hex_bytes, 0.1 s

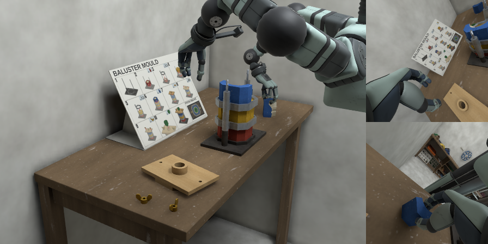R 373 531 1637, 1 100 0, 66 0 -75, 24, tips 13 21 104, 20 57 105, 5 58 106, -8 34 56. L 29 276 1077, -1 100 1, 61 1 -79, 40, tips 13 -13 105, 20 -66 106, 6 -66 106, -8 -34 55. Base. Camera 598, 0 36 93, 100 0 0

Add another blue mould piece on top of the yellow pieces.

800800800800800800E888027E280A7FE8148048008008008008008008008008008008008007FF800800800800800800800800800800800800800800800
